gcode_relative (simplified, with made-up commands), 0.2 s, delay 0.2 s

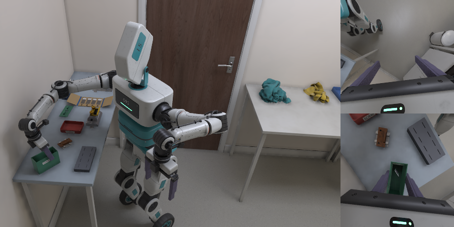R 534 -201 74, -24 -2 -97, -8 100 0, 54. L 351 488 313, 0 0 -100, -1 100 0, 128. Base. Camera 903 1020 1262, -59 -54 -60, -72 69 7

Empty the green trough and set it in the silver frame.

T1 G91 G1 X4.1 Y-2.3 Z0.4 A0.2 B0.0 C-7.2 S49.5
